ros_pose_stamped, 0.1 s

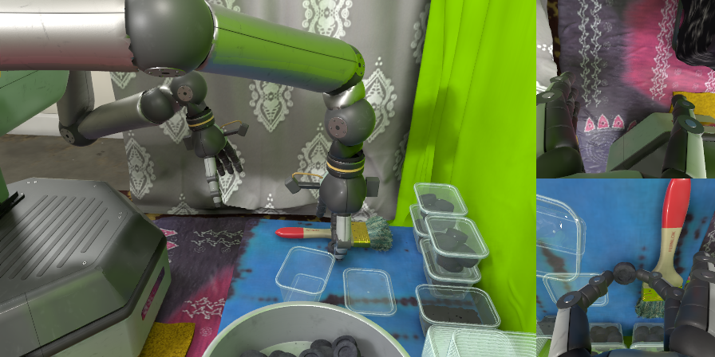R 631 -15 33, 0 2 -100, -9 100 2, 29, tips 0 -25 145, 23 91 138, 0 21 147, -23 90 138. L 379 226 8, 27 0 -96, 0 -100 0, 126, tips 0 76 145, 23 -74 147, 0 -74 147, -23 -74 147. Camera 573 -658 509, -9 87 -48, 99 10 0
right_pose: {position: {x: 0.6307, y: -0.0151, z: 0.0334}, orientation: {x: 0.045, y: -0.999, z: -0.010, w: 0.002}}
right_gripper: {position: 0.0286}
right_thumb: {thumb_x: 0.0000, thumb_y: -0.0253, thumb_z: 0.1451}
right_index: {index_x: 0.0230, index_y: 0.0912, index_z: 0.1384}
right_middle: {middle_x: 0.0000, middle_y: 0.0210, middle_z: 0.1465}
right_ring: {ring_x: -0.0230, ring_y: 0.0903, ring_z: 0.1385}
left_pose: {position: {x: 0.3786, y: 0.2260, z: 0.0076}, orientation: {x: 0.990, y: -0.001, z: 0.138, w: 0.000}}
left_gripper: {position: 0.1261}
left_thumb: {thumb_x: 0.0000, thumb_y: 0.0757, thumb_z: 0.1449}
left_index: {index_x: 0.0230, index_y: -0.0741, index_z: 0.1465}
left_middle: {middle_x: 0.0000, middle_y: -0.0741, middle_z: 0.1465}
left_ring: {ring_x: -0.0230, ring_y: -0.0741, ring_z: 0.1465}

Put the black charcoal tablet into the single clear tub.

right_pose: {position: {x: 0.6267, y: -0.0214, z: 0.0649}, orientation: {x: 0.054, y: -0.999, z: -0.005, w: 0.002}}
right_gripper: {position: 0.0136}
right_thumb: {thumb_x: 0.0000, thumb_y: -0.0198, thumb_z: 0.1432}
right_index: {index_x: 0.0230, index_y: 0.0912, index_z: 0.1374}
right_middle: {middle_x: 0.0000, middle_y: 0.0145, middle_z: 0.1442}
right_ring: {ring_x: -0.0230, ring_y: 0.0867, ring_z: 0.1403}
left_pose: {position: {x: 0.3786, y: 0.2259, z: 0.0076}, orientation: {x: 0.990, y: -0.002, z: 0.138, w: 0.000}}
